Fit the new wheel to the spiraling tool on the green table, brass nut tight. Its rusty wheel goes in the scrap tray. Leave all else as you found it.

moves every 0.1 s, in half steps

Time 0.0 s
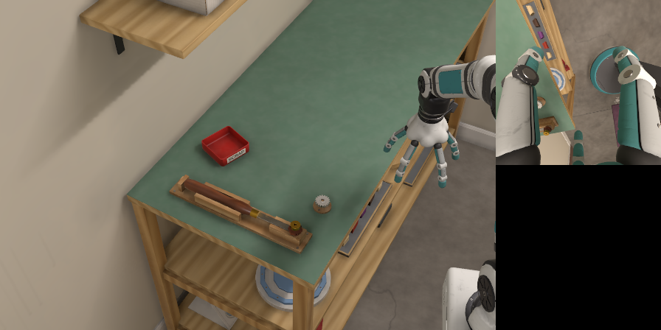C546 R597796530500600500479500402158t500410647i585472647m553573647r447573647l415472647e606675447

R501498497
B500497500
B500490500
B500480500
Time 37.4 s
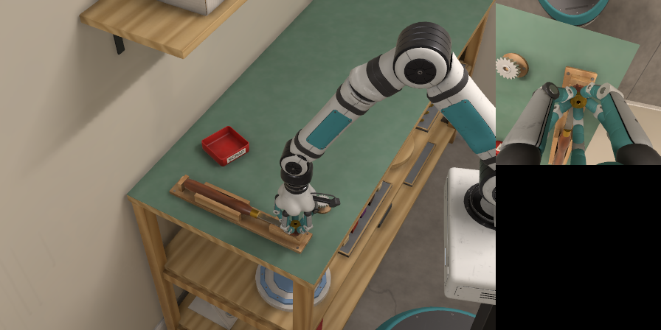C546 R516830508500600500408499461021t500482646i518495646m511515647r489515647l483494646e574684492

R503498501502398499500
R502498499500398500500m491488493l510503495
R503498501500398500500
R503498501500398500500
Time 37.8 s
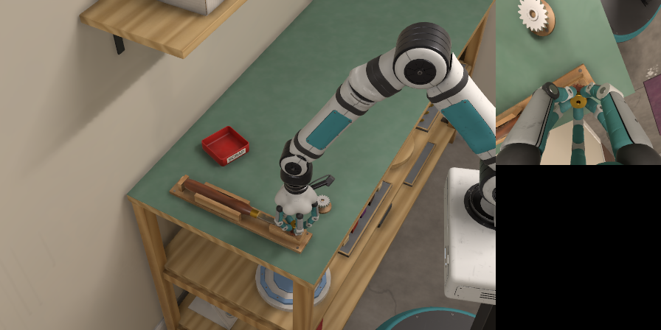C546 R516830508500600500462500408021t500481647i518494646m511515647r489515647l482494646e574684492

R503498501500398500500
R503498501500400500500
R503498501500400500500
R503498501500398500500
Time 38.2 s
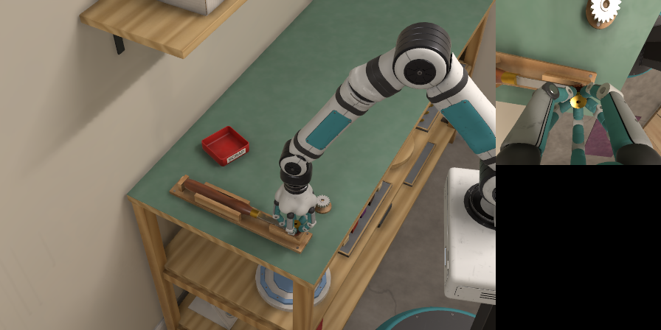C546 R516830508500600500537500407021t500481647i518494646m511515647r489515647l482494646e574684492

R503498501500398500500
R503498501500400500500
R503494501500424500500
R503492501500456500500
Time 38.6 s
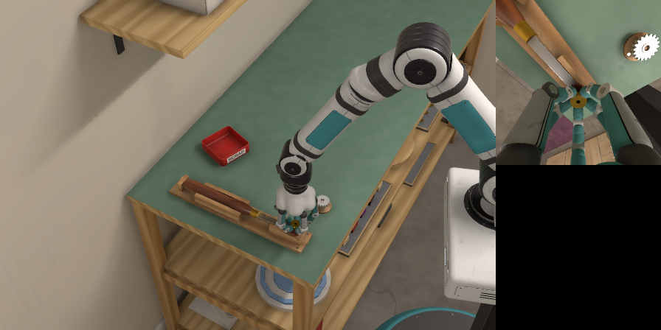C546 R516829508501600500585500447021t500481647i518494646m511515647r489515647l482494646e574684492

R503492501498480501500i487505493m490489492r508488493l509504495
R501494502498492501500
R501496502
hold
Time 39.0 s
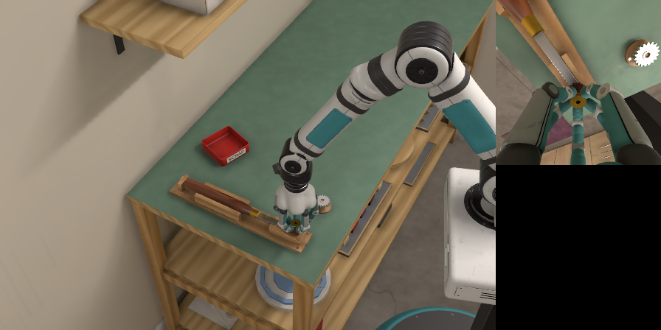C546 R516828508500600500588500453021t500481647i518495646m510515647r488514647l482494646e575684492

hold
R503488501
R502478503
R500470522500506500500
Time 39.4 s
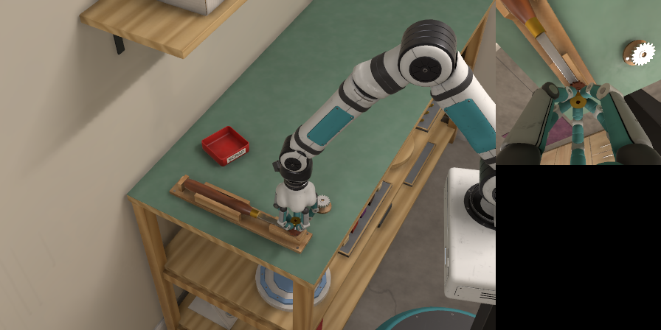C546 R516826509500600500588500452021t500481647i518495646m510515647r488514647l482494646e576683492

R497468546500510500500
R493478572500516500500
R492492592500520500500
R492504599500520500500
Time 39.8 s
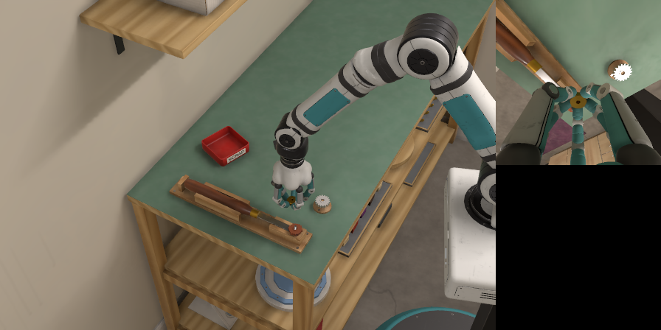C546 R514822525500600499581499441021t500481647i518495646m510515647r488514647l482494646e577683498

R493514594502518499500
R495542571502514499500
R498568543501508502500
R501572519
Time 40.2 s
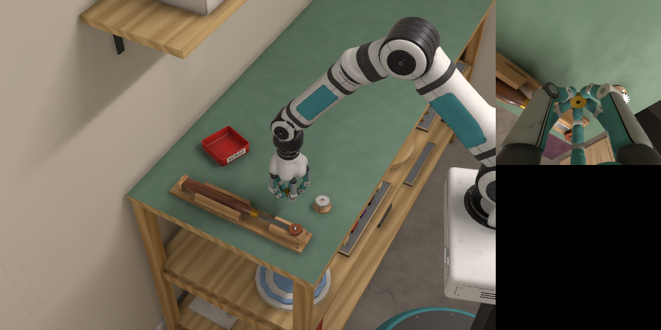C546 R513833539500600499575499434021t500481647i518495646m510515647r488514647l482494646e572691507

R501560504t499509495i487504493m492488492r510489492
R503544498t499509495
R503532498t499507497i490503495m494491495r507491495l507503497
R502520499t500502499i497501498m497497498r502497498l502501499
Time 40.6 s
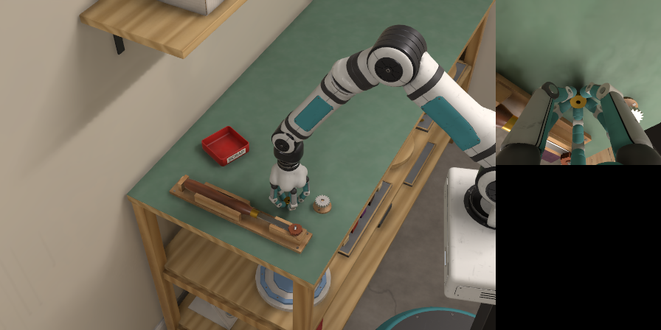C546 R513843539500600500575500434021t500481647i518494646m510515647r488515647l482494647e567698510

R502512499t500499500i500501500m500501500r499500500l499500500
R500504500i501500500
Rm500501500r499500500
Rt500499500i501500500r500501500l499500500
Rt500497500i503499500m501502500r498502500l497499500
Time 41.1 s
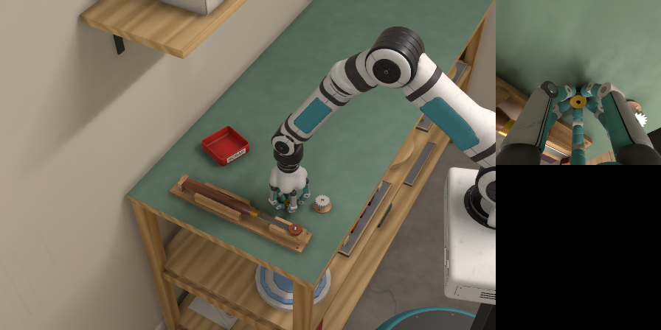C546 R513844539500600500575500434026t500479647i520494647m511517647r487516647l480493647e566699511

Rt500493499i507498499m505506499r496507499l493498499
Rt500494500i506498500r497506499l494498500
Rm504504499l496499500
Rm502501500
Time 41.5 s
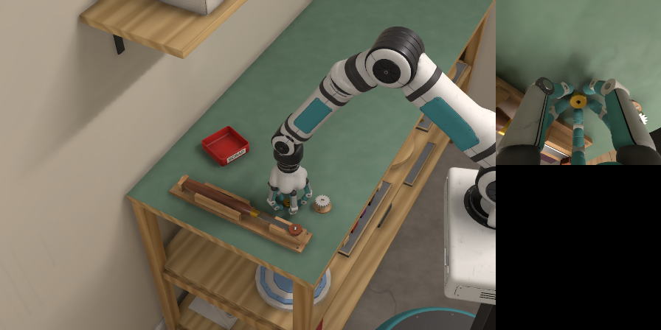C546 R513844539500600500575500434038t500473647i525492647m515522646r484522646l474492646e566699511

R503488501
R503474501t500498500i502499500m501501500r499501500l498499500
R503452501t500495500i505498500m503504500r497504500l495498500
R502432496t500492500i508497500m505507500r495507500l492497500
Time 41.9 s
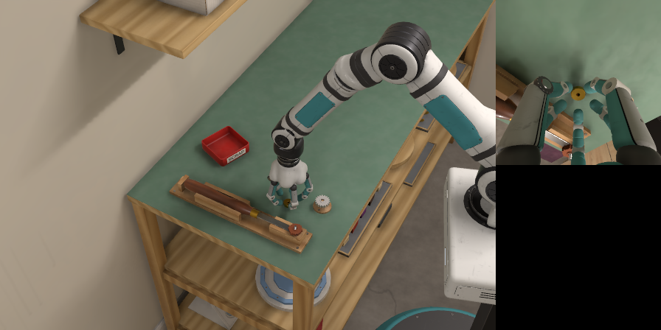C546 R513837539500600500575500434044t500470647i528491647m517524646r482524646l472491646e568695509

R504420478500496500500t500493500
R506422455500492500500
R508446427499486498500
R510474408499482498500l499500500
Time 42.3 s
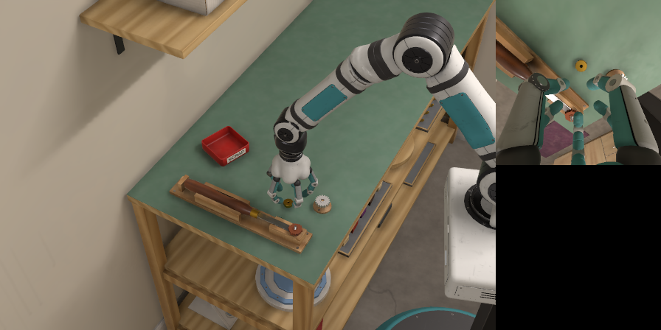C546 R514823527500600500580500441056t500464647i534489647m521529646r479529647l466489646e576685501

R511492406500480500500
R510498416500482500500
R510504436499486498500
R507510457497490499500
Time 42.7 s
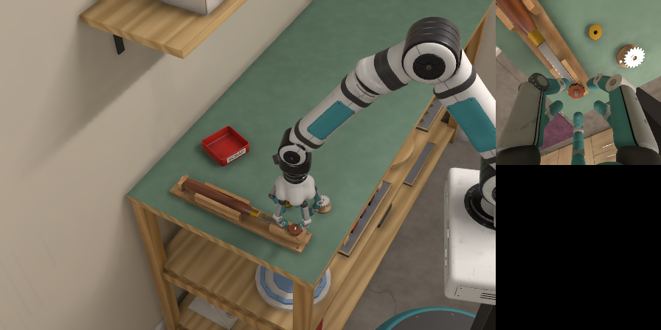C546 R516823510500600501587500451056t500464647i534489647m521529646r479529647l466489646e578682492

R504512478498494501500
R504510492
R503506501
R503502501
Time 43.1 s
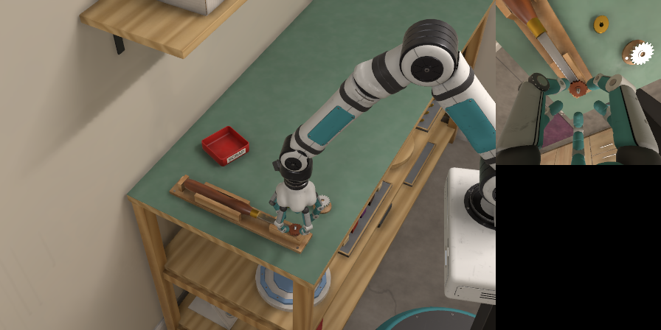C546 R516825508500600500588500452056t500464647i534489647m521529646r479529647l466489646e577682491

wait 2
R501498502
hold
R501500502t500502500i498501500m499499500r501499500l501501500
R503508501t500501500i499500500m500499500l501500500
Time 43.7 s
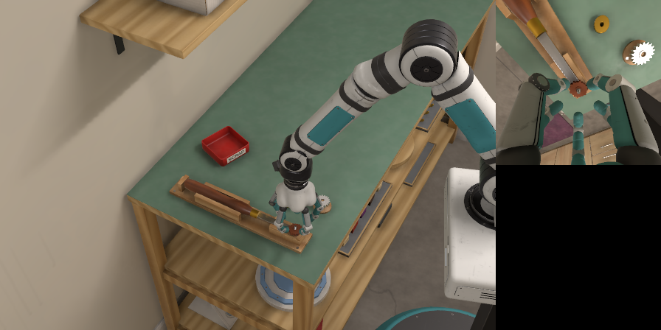C546 R516826508500600500588500452055t500465647i533489647m521529646r479529647l466489646e576682491

R503520501t500504498i494502498m497495498r504495498l506502498
R503530501t500502500i499500500m499499500r501499500l501500500
R501534502t500504500i497501500m498497500r502497500l503501500
R501526502i497501501m498498501r502498501l502501501
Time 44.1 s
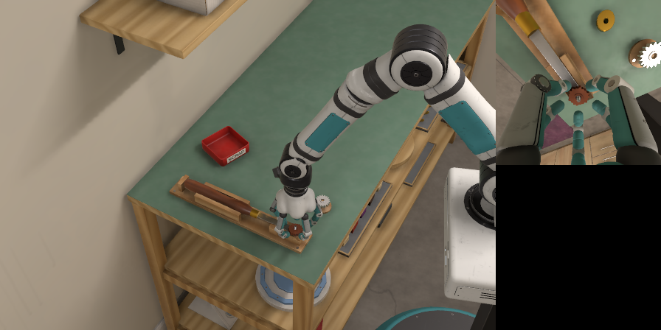C546 R516833508500600500588500452048t500468646i530490646m519526646r481526646l469490646e572686492

R501516502t500504500i496501500r502497500l503501500
R503506501t500504500i495502500m497497500r503496500l504501500
Rt500504500i495502500m497496500r503496500l504501500
Rt500504500i496502500m497496500l504501500
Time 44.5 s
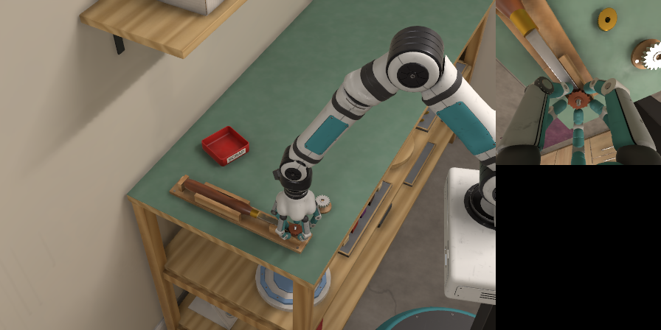C546 R516834508500600500588500452039t500473646i526492647m516522647r484522647l473491646e571687493

Rt500504500i499500500m497496500r503496500l504501500
R503498501t500499500m500499500r499500500l504501500
R503488501t500501499i498500499m499499499r501499499l500501500
R501474502t500504498i493502497m496495497r504495497l504502498
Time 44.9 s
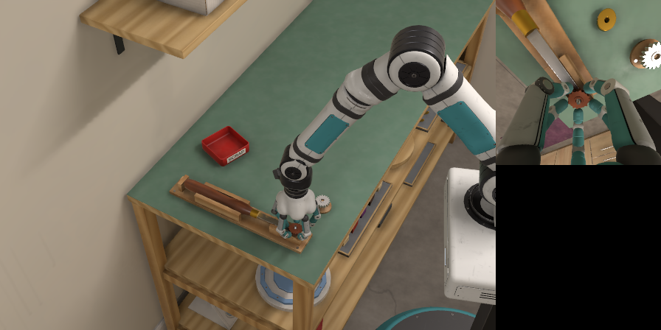C546 R516833508500600500588500452039t500473647i526491647m516522647r484522647l475492647e572686493

R499450506t500509497i488504495m493491496r507491496l508503496
R495432513500502500500t500510496i486505494m492489494r508489494l512504494
R479444543501508502500
R459470576501514504500r508490494
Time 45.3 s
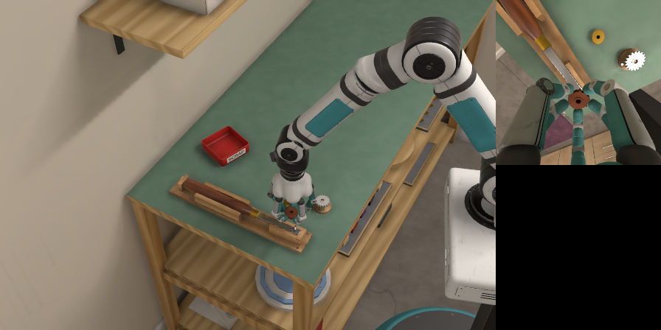C546 R512821515499600501586501449036t500474646i524493647m515521646r484521646l476492646e578682493

R452490593502516506500l511503495
R450496597503516508500
R450498594504514509500
R450498594504514509500
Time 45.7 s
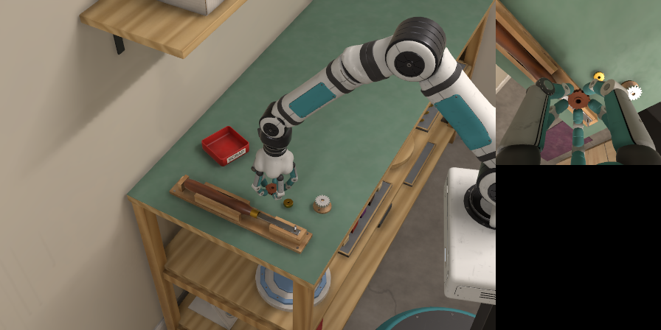C546 R500821536493600502579507439035t500474646i524493647m515521646r484521646l476492646e573688502

R450498594507514510500
R449498592507512510500
R449498592506510508500
R450498594506510508500
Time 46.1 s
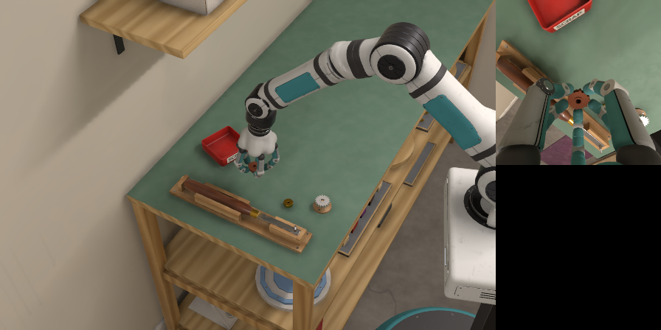C546 R489821557488599507573513433035t500474646i524493647m515521646r484521646l476492646e568696510

R451498591507510510500
R449496592507508510500i487503494r509491495
R449496592507508510500
R449498592507508510500
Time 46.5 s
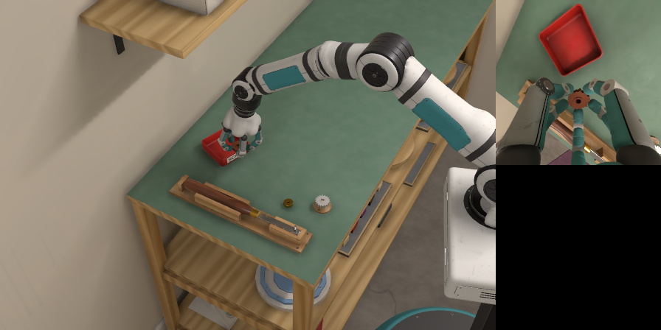C546 R477821577482598512567521429035t500474646i524492647m515521646r485521646l476492646e563708519

R451498591507508510500
R451500589506508508500
R458504577506506508500
R467508561506504508500
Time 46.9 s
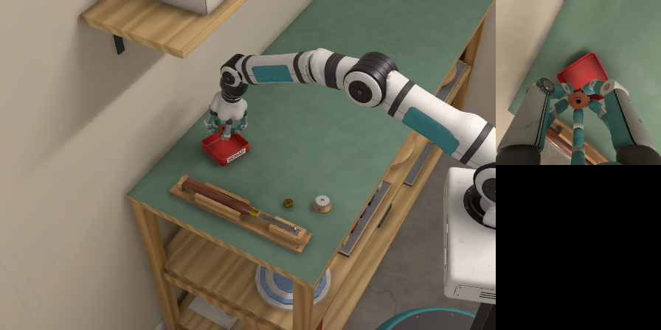C546 R467822596478596516562527426035t500474646i524492647m515521646r485521646l476492646e559727527

R480514538
R491522518502502503500
R496520505
R500512500502500503500
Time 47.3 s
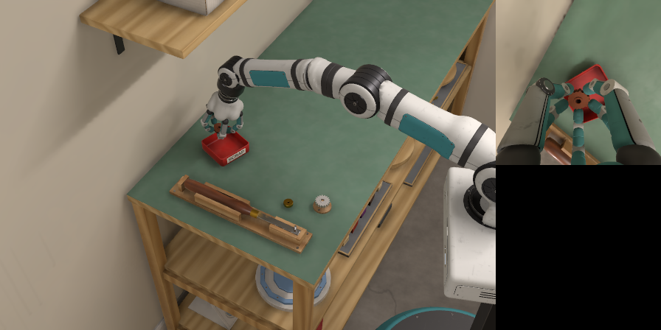C546 R464826600476595518561529426035t500474646i524492647m515521646r485521646l476492646e558737530

hold
R503498498
hold
hold
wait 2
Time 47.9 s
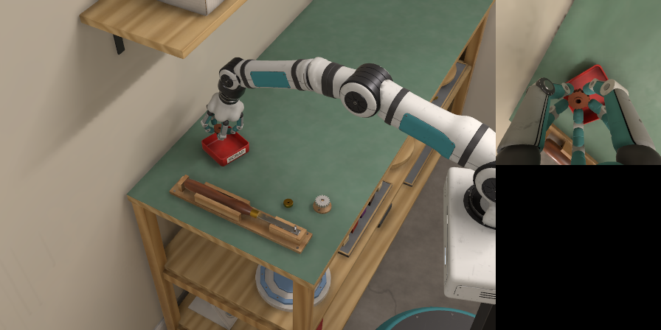C546 R464827600475595518561530426035t500474646i524492647m515521646r485521646l476492646e558736530

R502496496
hold
hold
hold
R506504494
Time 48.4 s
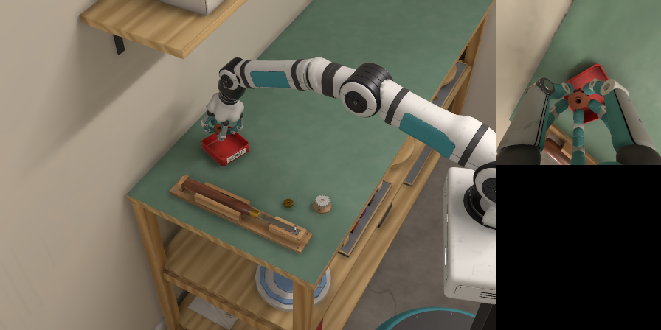C546 R464827600475595518561530426035t500474646i524492647m515521646r485521646l476492646e558736530

R508516490
R506534491
R504546495
R503548498
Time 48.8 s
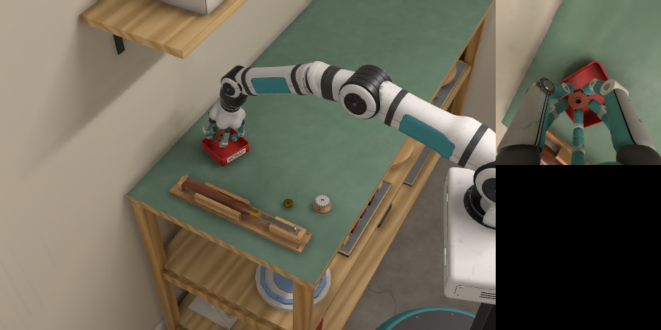C546 R465834598475595518561530426035t500474646i524492647m515521646r485521646l476492646e557738530

R503540498t500507497i490503496m495492496r507493496l508503496
R503528498t500502499i497501499m498497499r502498499l503501499
R502514499t500499500i501500500m500501500r499500500l499500500
R502504499r499500500
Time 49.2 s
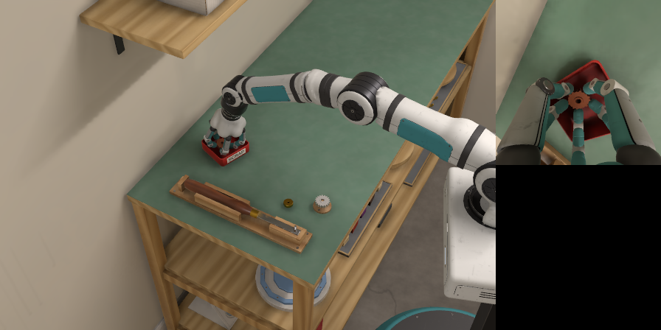C546 R465841598475595518561530426037t500473646i525492647m516521647r484522647l475492646e557743530

Rt500499500m500501500r500501500l499499500
Rt500499500i501500500r500501500
Rt500498500i501499500m501501500l499499500
Rt500499500i502499500r499501500l499500500
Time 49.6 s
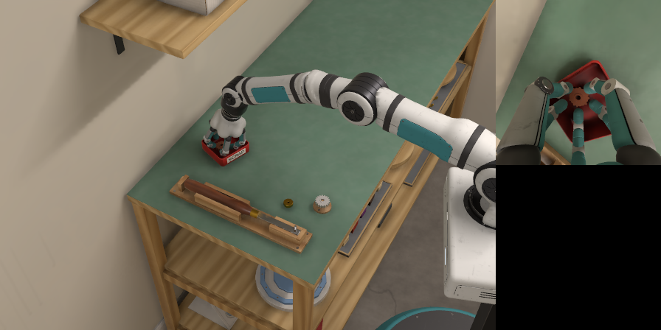C546 R465841598475595518561530426040t500471647i527492647m516523647r484523647l474491646e557743530

Rt500499500
R503486498l499500500
R503472498t500499500i501499500m501501500r499501500l498500500
R507446496t500495500i504498500m503504500r497504500l495498500
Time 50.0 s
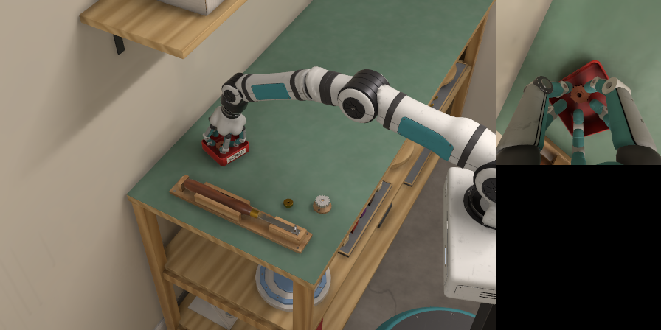C546 R466837598475595518561530426043t500470647i528491647m517524647r483524647l472491646e557741530

R512430489t500492500i507498500m505507500r495506500l492498500
R530436473499498498500
R552458455
R566474443497500495500r499502500
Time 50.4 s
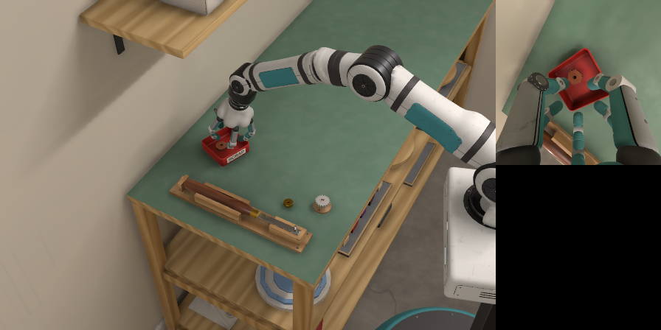C546 R473826591476595518561529427058t500463647i534489647m521530647r478529647l465489646e561722527

R576488434494500492500
R583496430493498490500
R584498428493498490500
R583498427493498490500
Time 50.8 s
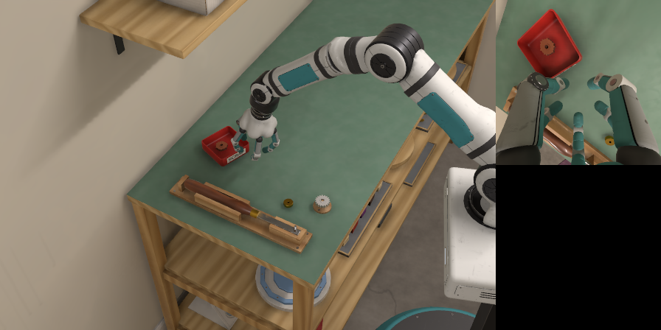C546 R491825576482597513564522426058t500463647i535489647m522530647r478530647l465489646e568704521

R583498427493498490500
R584500428492498488500
R584500428492498488500
R584498428493498490500
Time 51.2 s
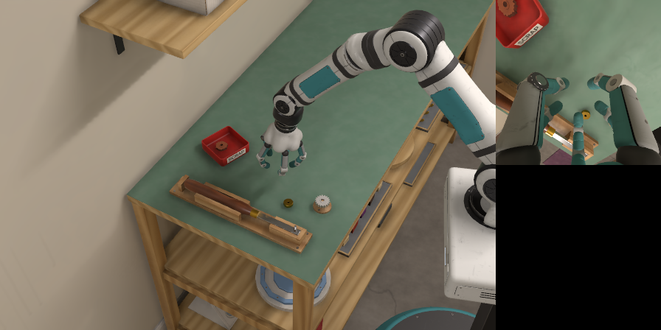C546 R510825560489599508566514426059t500463647i535489647m522530647r478530647l465489646e575692514

R583498430493498490500
R583498430492498491500
R583500430490496490500
R576502434493496490500
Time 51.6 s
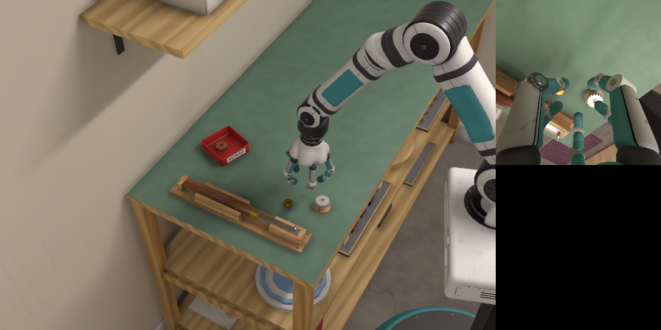C546 R528825544495600503568506427059t500463647i535489647m522530647r478530647l465489646e583683508

R566506443494498492500
R548514460496498493500
R527524479497498495500
R513526491497500495500
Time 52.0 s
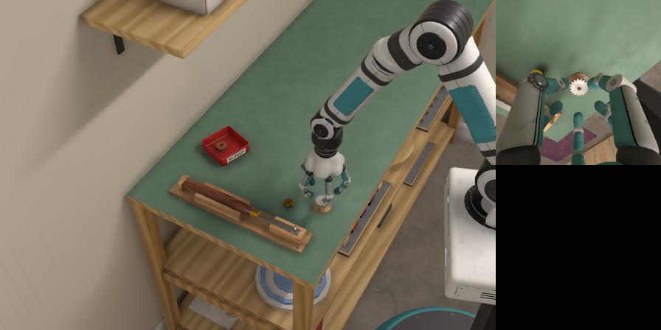C546 R537829536499600500569501428059t500463647i535489647m522530647r478530647l465489646e585681505

R505518497
R502508499
hold
hold
hold
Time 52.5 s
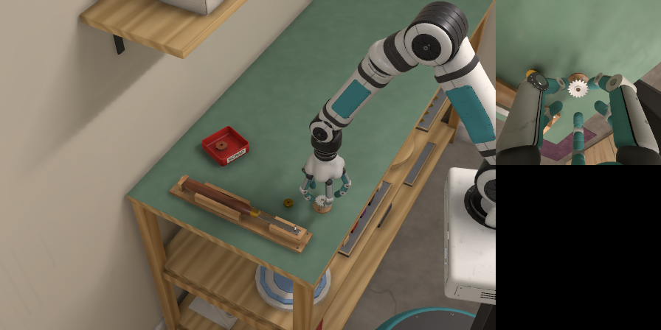C546 R537831536500600500569500428059t500463647i535489647m522530647r478530647l465489646e583683506

hold
R501500502
hold
R501498502
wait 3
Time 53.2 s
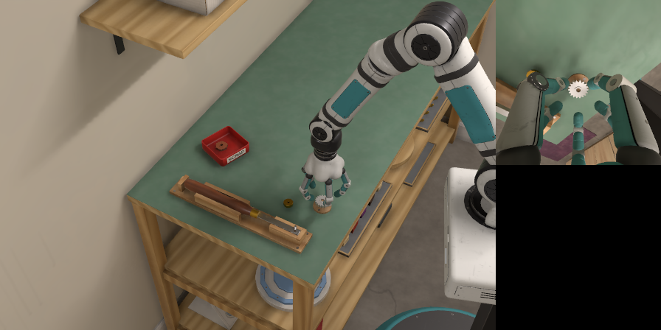C546 R537831536500600500569500428059t500463647i535489647m522530647r478530647l465489646e583683506

R503510501t500504500i497501500m498496500r502497500l503501500
R503520501t500503500i496501499m498496499r502497499
R500530500t500506498i491503497m495492497r505493497l508502498
R500536500t500502500i497501500m498498500r501498500l501500500
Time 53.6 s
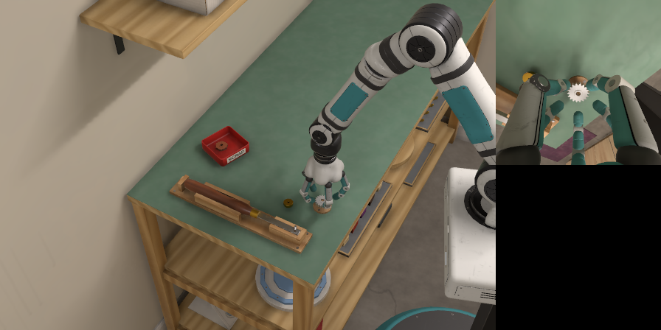C546 R537835537500600500569500428050t500466646i531490646m519526646r480527646l468490646e580685508

R502528499t500504501i496501501m498497501r502497501l503501501
R503516501t500503501m499498501l502501501
R503506501t500504500i496501500m497497500r503497500l504501500
Rt500506500i495502500m497496500r503496500l505501500
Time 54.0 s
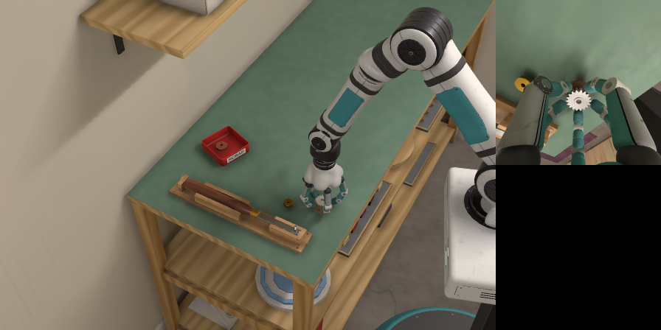C546 R536840537500600500569500428043t500471647i527491647m517523647r482524647l472491647e577688510

R502498499i495502500m497496500r503496500l505501500
Rt500505500i495502500m497496500r503496500l504501500
R502498499t500502499i497501499m498498499r501498499l502501499
R502490499t500505497i492502496m496494496r504494497l506502497
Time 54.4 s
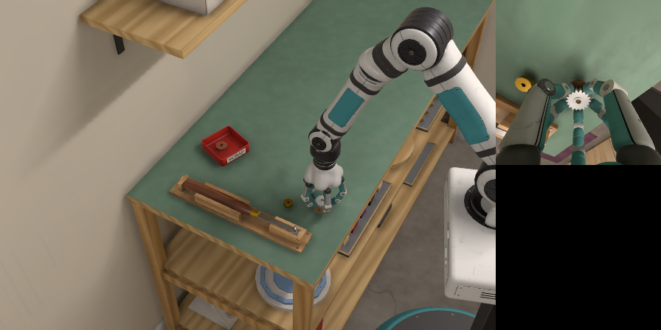C546 R536840537500600500569500428037t500474647i525492648m516522648r484522647l474491647e578688510

R502478499t500508496i488504494m493490494r507491495l511504495
R502458499t500509496i487504493m492489494r508489494l512504494
R499440496500498500500
R489428483500494500500t500507497i490504495m494491495r506491495l510503495
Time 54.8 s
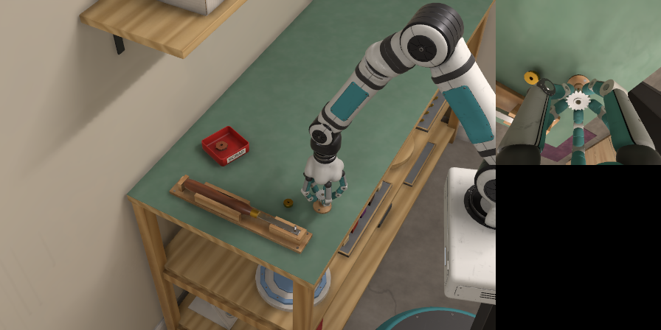C546 R536831536500600500570500428035t500475646i523492646m515521646r485521647l475492646e582683506

R476428465500488500500t500508497i489504495m494490495r507490495l510504496
R462450444500482500500t500508496i488505494m493489494r507490494l511504495
R450476430500478500500
R447492425499476498500
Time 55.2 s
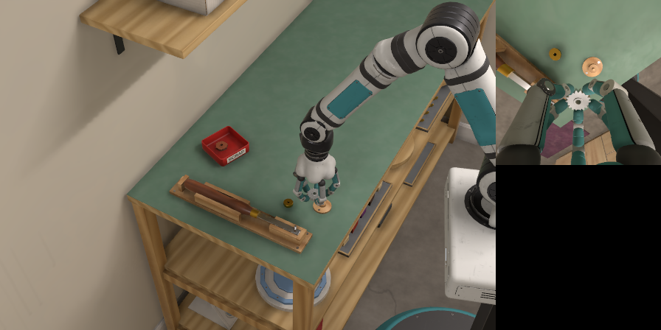C546 R528821525500600501578500438035t500475646i524492646m515521646r485521646l475491646e585678497

R449496428497478499500
R460498440498482501500
R469498454498486501500
R478500467498490501500
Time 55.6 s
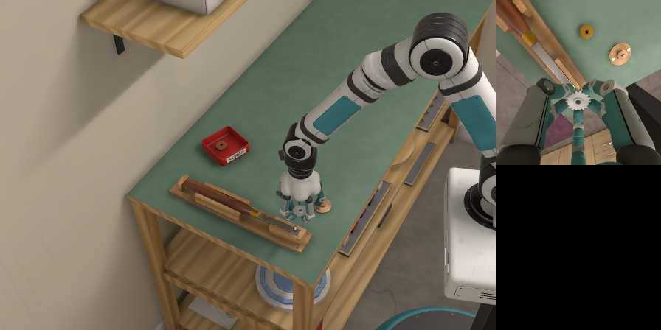C546 R518821511501600500586499449035t500475646i524492646m515521646r485521646l475491646e580680492

R485502478498492501500
R492504488
R499506496
hold
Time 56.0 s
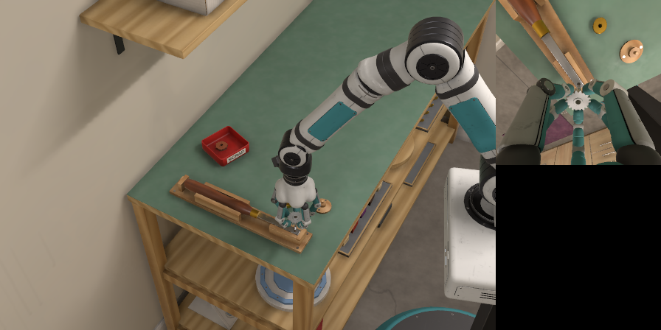C546 R516822508501600500588499452035t500475646i524492646m515521646r485521646l475491646e578681491

hold
hold
hold
R501510502
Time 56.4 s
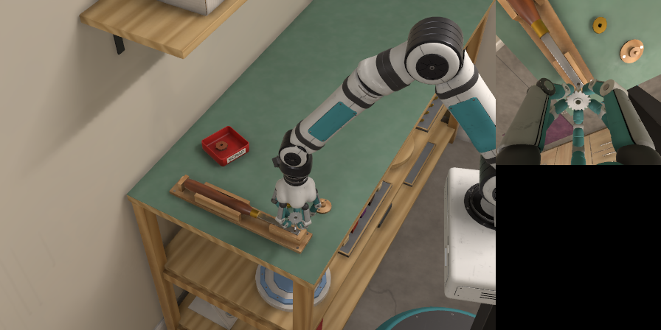C546 R516822508500600500588499452035t500475646i524492646m515521646r485521646l475491646e579681491

R502522503m494489495l511505495
R502528503
R504528502
R503524501501500502500
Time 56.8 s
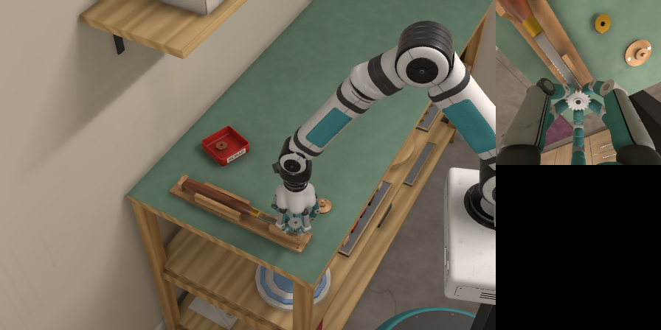C546 R516829508500600500588499452035t500475646i524492646m515521646r485521646l475492646e575684492

R503520501
R503518501
R503518501
R501516502
